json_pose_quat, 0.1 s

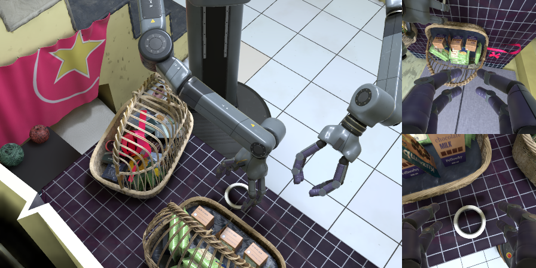R 687 5 803, 21 -37 -91, -87 -50 0, 124, tips 22 -72 176, 22 71 176, -22 71 176, -22 -72 176. L 841 162 1106, 45 -58 -68, 70 70 -13, 30, tips 22 25 176, 22 -24 176, -22 -25 176, -22 25 176. Camera 1405 -150 2202, -56 3 -83, 7 100 -1
{"right": {"position": [0.687, 0.005, 0.803], "rotation": [0.110, 0.845, -0.489, 0.186], "gripper": 0.124, "thumb": [0.022, -0.072, 0.176], "index": [0.022, 0.071, 0.176], "middle": [-0.022, 0.071, 0.176], "ring": [-0.022, -0.072, 0.176]}, "left": {"position": [0.841, 0.162, 1.106], "rotation": [0.345, 0.328, 0.855, -0.207], "gripper": 0.030, "thumb": [0.022, 0.025, 0.176], "index": [0.022, -0.024, 0.176], "middle": [-0.022, -0.025, 0.176], "ring": [-0.022, 0.025, 0.176]}}

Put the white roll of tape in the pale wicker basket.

{"right": {"position": [0.687, 0.004, 0.782], "ring": [-0.022, -0.071, 0.176]}, "left": {"thumb": [0.022, 0.024, 0.176]}}
